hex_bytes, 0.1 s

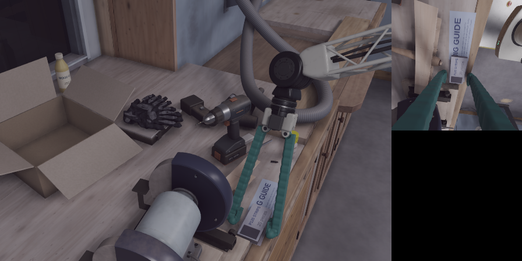R 157 791 700, -21 89 -41, 89 0 -46, 80. Camera 822, 0 57 82, 100 0 0

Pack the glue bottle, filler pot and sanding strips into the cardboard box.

800800800800800800CAC
